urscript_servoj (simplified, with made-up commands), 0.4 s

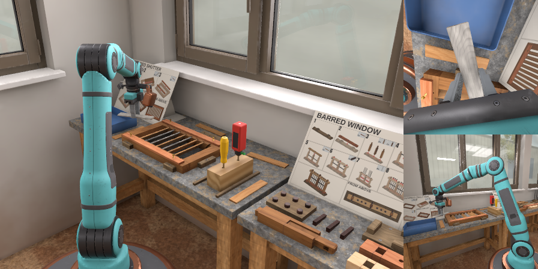R joints -9 14 98 0 68 108, 769 107 92, 0 -1 -100, 99 -15 0, 35. Camera -942 -546 797, 90 17 -41, 18 -98 -1
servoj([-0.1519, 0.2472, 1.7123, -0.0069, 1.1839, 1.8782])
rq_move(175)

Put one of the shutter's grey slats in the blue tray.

servoj([-0.2697, 0.4022, 1.4855, -0.0006, 1.2534, 2.3246])
rq_move(198)
